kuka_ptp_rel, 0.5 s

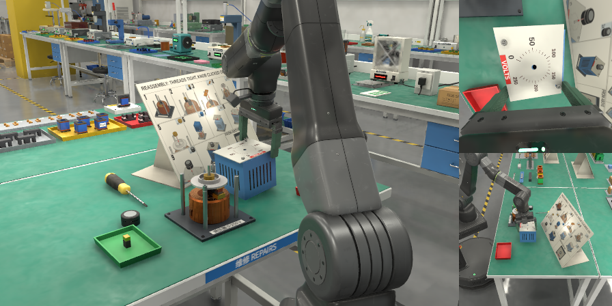R joints 59 37 75 -2 57 -113, 300 -532 118, 7 -17 -98, 82 -55 15, 108. Torso joints 347. Base. Camera 86 553 469, 25 -91 -32, -96 -26 1

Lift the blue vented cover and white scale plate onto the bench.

PTP_REL {A1 2.78, A2 2.21, A3 -3.51, A4 5.76, A5 3.64, A6 -5.09}
GRIP(100.7)
